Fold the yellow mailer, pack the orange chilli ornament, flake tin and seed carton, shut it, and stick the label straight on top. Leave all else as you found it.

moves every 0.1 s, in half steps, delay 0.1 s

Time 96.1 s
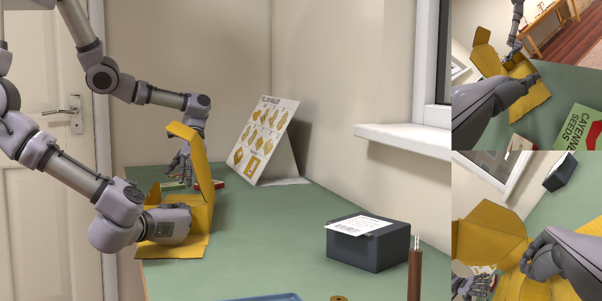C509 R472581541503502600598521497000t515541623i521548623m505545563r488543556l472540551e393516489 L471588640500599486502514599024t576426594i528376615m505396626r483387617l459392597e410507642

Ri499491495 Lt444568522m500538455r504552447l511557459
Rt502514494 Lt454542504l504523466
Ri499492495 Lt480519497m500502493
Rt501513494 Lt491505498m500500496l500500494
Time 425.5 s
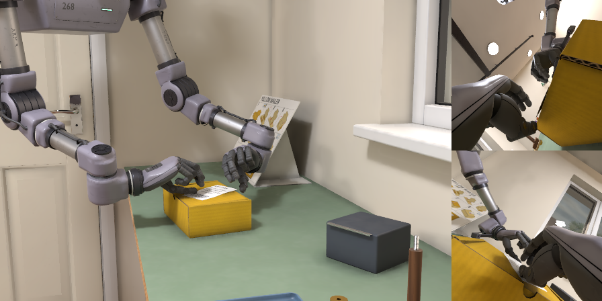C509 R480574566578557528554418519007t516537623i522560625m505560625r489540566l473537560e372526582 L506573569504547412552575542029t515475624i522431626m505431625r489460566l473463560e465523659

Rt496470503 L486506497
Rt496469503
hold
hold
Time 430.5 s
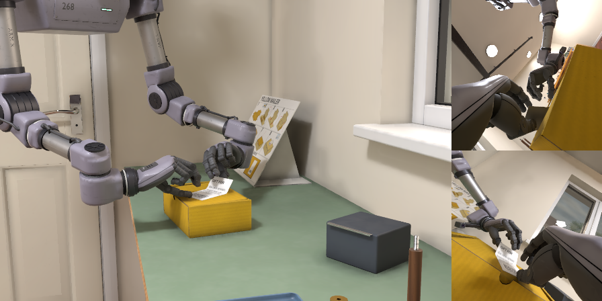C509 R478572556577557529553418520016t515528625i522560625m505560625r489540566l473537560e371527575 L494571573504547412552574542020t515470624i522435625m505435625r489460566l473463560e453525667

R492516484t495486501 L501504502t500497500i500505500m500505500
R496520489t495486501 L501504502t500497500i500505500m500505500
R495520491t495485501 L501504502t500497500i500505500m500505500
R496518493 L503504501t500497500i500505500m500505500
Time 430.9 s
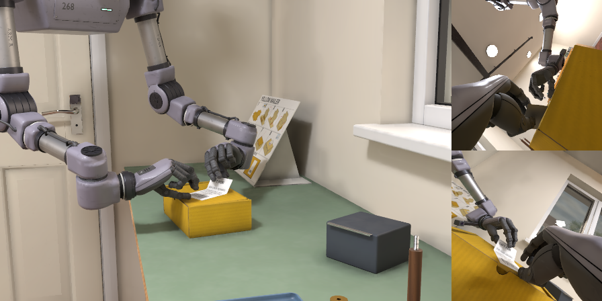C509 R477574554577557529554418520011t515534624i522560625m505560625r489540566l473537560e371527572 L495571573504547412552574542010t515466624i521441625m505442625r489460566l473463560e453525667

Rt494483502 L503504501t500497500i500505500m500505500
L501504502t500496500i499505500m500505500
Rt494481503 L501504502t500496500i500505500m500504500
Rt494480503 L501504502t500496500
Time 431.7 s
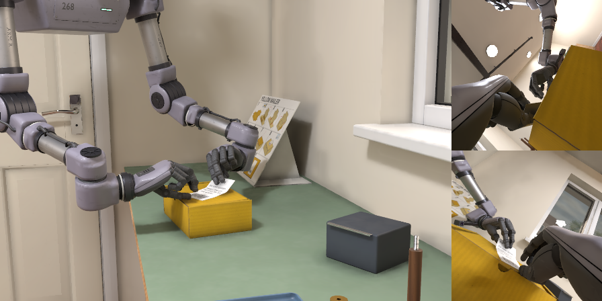C509 R477574553576558529554418520007t515537624i522560625m505560625r489540566l473537560e371527571 L495573574504547412552574542000t515461625i521447626m505448626r489460566l473463560e455525667

Rt494476502 Lt501489495i499509497m500507496l500500497
Lm500505498r500500497
Rt494476502 Lt501488496r500500497l500500498
Rt494475502 Ll500500498
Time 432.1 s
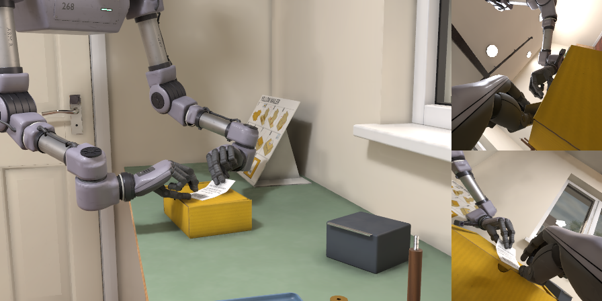C509 R477574553576558529554418520008t515536624i522560625m505560625r489540566l473537560e371527571 L495573574504547412552574542000t515461624i521449626m505450625r489460563l473462557e455525667

Lr500500497l500500498
Rt494475502 L500500500r500500497l500500498
Rt494474502 L498496497l500500498
L495492496502500499500r500499497l500499498
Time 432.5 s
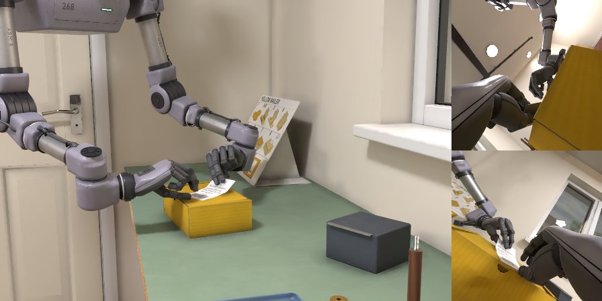C509 R477574553577558529554418520009t515536624i522560625m505560625r489540566l473537560e371527571 L495573574504547412552574542000t515461624i521449626m505450625r489460559l473462555e455525667

L494490494
Rt494474502 L493490492501500497500
L492490491502500496500r500499499l500499498
Rt494473502 L492490491
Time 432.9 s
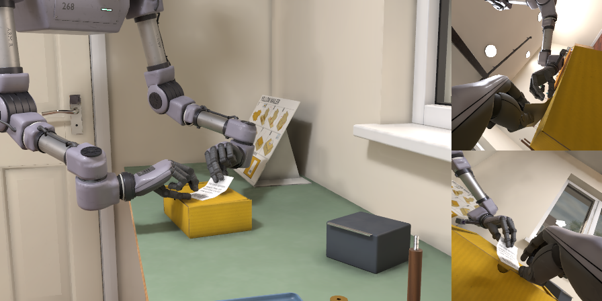C509 R477574553577557529554418520009t515536624i522560625m505560625r489540566l473537560e371527571 L494571573504548412553573543000t515461624i521450625m505449625r488459557l473462553e453525667

L492490491502498499500
L493490492501500497500
L492490495501500497500
Rt494472502 L494488494501500497500
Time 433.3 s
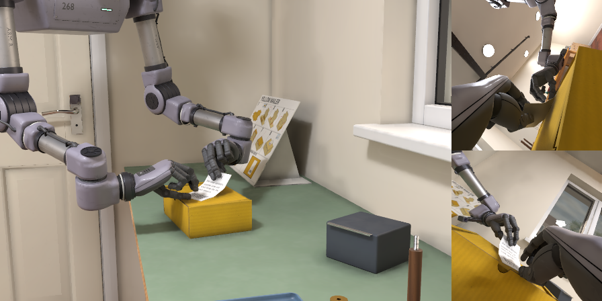C509 R477574553577557529554418520009t515536624i522560625m505560625r489540566l473537560e371527571 L493569571505549413555571544000t515461624i521450625m505449625r488458556l472461551e450526668

L492490495503500498500
L492490495i500505498m500506497r500499500l500499500
Rt495472502 L491490494502500499500
L491490494501500497500
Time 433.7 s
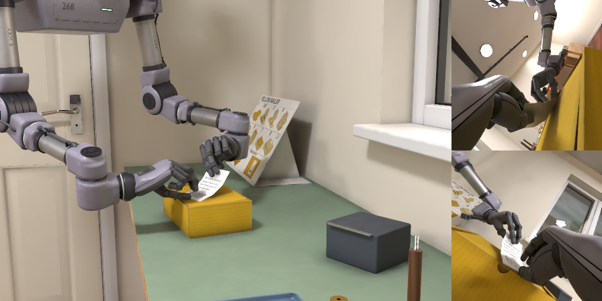C509 R477574553577557529554418520009t515535624i522560625m505560625r489540566l473537560e371527571 L492566570506551414555570545000t515461624i521450625m505450625r488458556l472460551e448526668

L493490492501500497500
Rt494471502 L494492494
L496494498502500499500
hold
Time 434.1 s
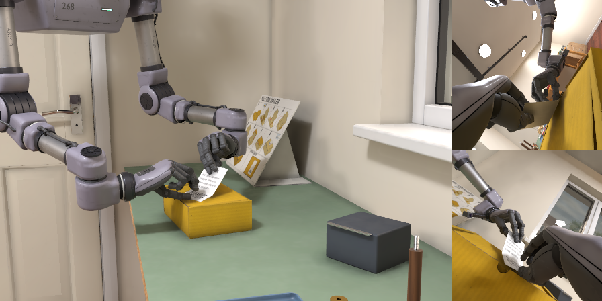C509 R477574553577557529554418520010t515535624i522560625m505560625r489540566l473537560e371527571 L491564569507551414556569546000t515461624i521449625m505450625r488457556l472460551e446526668

hold
hold
L500494500
L503486501
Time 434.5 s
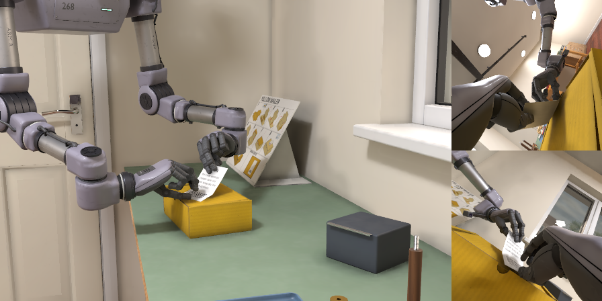C509 R477574553577557529554418520010t515535624i522560625m505560625r489540566l473537560e371527571 L491564569507552415557568546000t515461624i521449625m505450625r488457556l472460551e446526668

L504482502t503488496m500505497
L505482504498500501500
L504482502
L504484502
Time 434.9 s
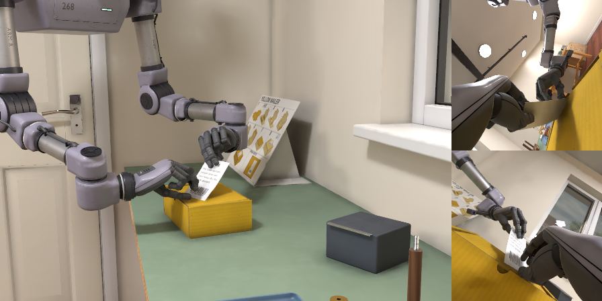C509 R477574553577557529554418520010t515535624i522560625m505560625r489540566l473537560e371527571 L492560569507551414557569546000t515460624i521449625m505450625r488457556l472460551e446526669

L505484501499502503500
L505484501499504503500
L506486499499508503500
Rt495472501 L506490499498512504500
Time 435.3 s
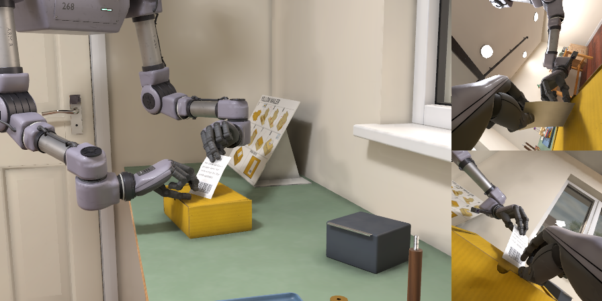C509 R477574553577557529554418520010t515535624i522560625m505560625r489540566l473537560e371527571 L493557570505551414557570544000t515460624i521449625m505450625r488457556l472460551e447526670

L510494497498516504500
L510496494498520504500
L509496492498522504500
L509496495498524504500
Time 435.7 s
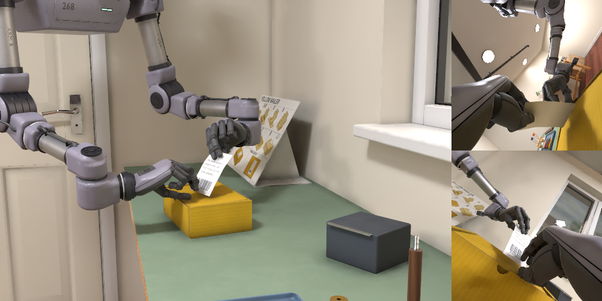C509 R478574553577557529554418520010t515534624i522560625m505560625r489540566l473537560e371527571 L494556569493549413560572536000t515460624i521449625m505450625r488457556l472460551e454525667

Rt495473502 L509498495498524504500
L509498495498522504500
L505498497498514504500
L502500499499506503500
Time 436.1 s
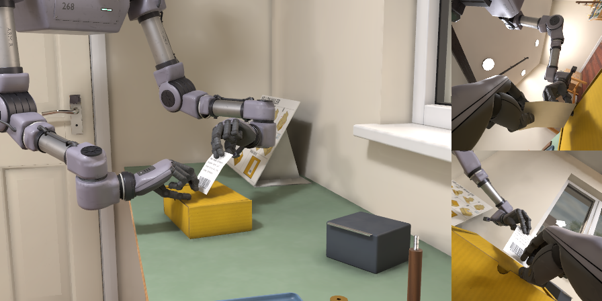C509 R478574553577558529554418521011t514534624i522560625m505560625r489540566l473537560e371527571 L496555568478547415563574525000t515460624i521449625m505450625r488457556l472460551e463523659

hold
Rt496474502
R496514500t497474502
R492508498
R485500498
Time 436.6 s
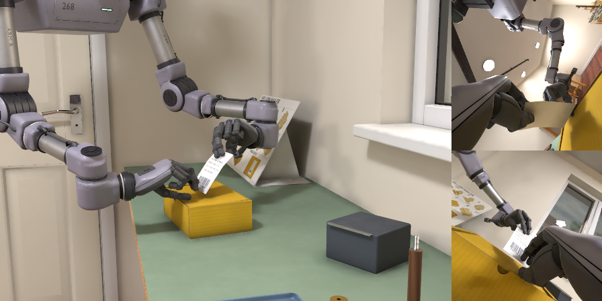C509 R478574553577558529554418521011t514534624i522560625m505560625r489540566l473537560e371527571 L496555568476547415562575524000t515460624i521449625m505450625r488457556l472460551e465523658

R476496498t497475502
R467494499t498478502 L496502500
R462496502t499482502 L491502501500504500500
R461498505t500486501 L484504500497508499500
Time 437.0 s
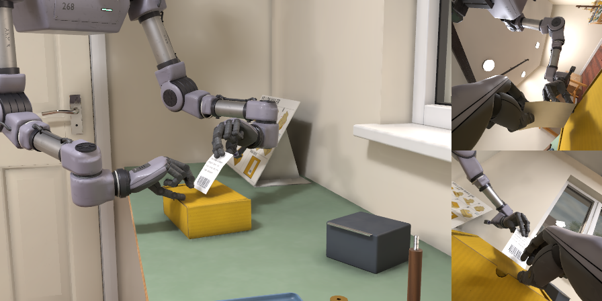C509 R474572552577558529554418521019t512526625i522560625m505560625r489540566l473537560e367527572 L496555568476547415562575524000t515460624i521449625m505450625r488457556l472460551e465523658

R473502505 L481506500497510499500
Rt502491501 L482506501496512500500
Rt503494501 L483504503496512500500
R499506503t504496501 L482504501497510499500t501488496i499507498m500504498
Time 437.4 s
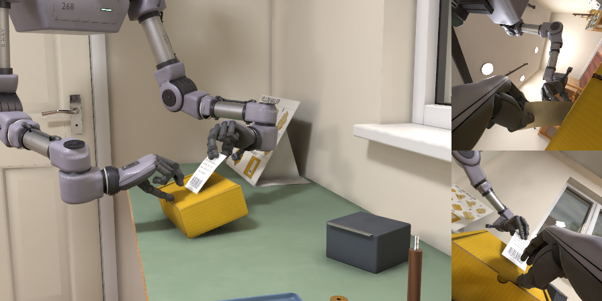C509 R469571553577558528554418521024t511520626i522560625m505560625r489540566l473537560e362527573 L492556568471545416564575518000t515460624i521449625m505450625r488457556l472460551e465523656

Rt504499500 L479506501497510499500
Rt504500500 L482504501497510499500
Rt503501500 L491502501497508499500
Rt502502500 L496502500
